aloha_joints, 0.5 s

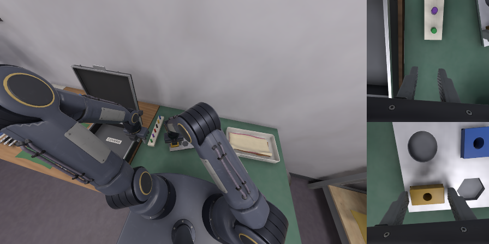R joints -58 74 -18 86 7 37 20, 371 159 836, 0 0 -100, 40 -92 0, 61. L joints 22 11 -1 131 -33 35 4, 298 325 947, 0 0 -100, -1 -100 0, 30. Torso joints 573. Base. Head 14 54. Camera 43 20 1576, 57 14 -81, 24 -97 0
[0.382, 0.190, -0.013, 2.283, -0.581, 0.612, 0.066, 0.28, -1.012, 1.285, -0.312, 1.494, 0.130, 0.654, 0.357, 0.56, 0.573, 0.000, 0.000, 0.000, 0.243, 0.948]

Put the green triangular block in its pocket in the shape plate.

[0.382, 0.190, -0.013, 2.283, -0.581, 0.612, 0.066, 0.28, -1.022, 1.250, -0.317, 1.508, 0.127, 0.676, 0.360, 0.56, 0.573, 0.000, 0.000, 0.000, 0.244, 0.946]
